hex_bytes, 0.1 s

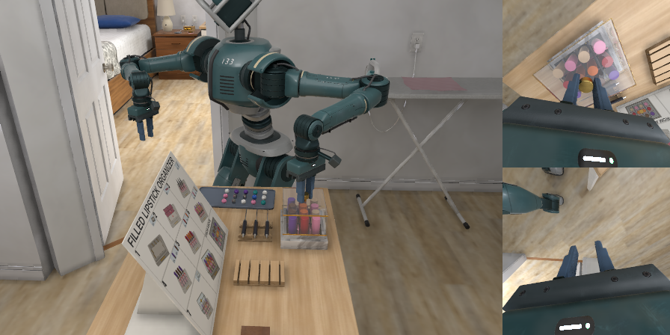R -399 587 1466, 0 100 0, -51 -1 -86, 33. L 146 609 1043, 0 100 0, -75 0 -66, 25. Base. Camera 736, -1 44 90, 100 1 0

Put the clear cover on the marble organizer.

800800800800800800B42800800800800800800E2D800800800
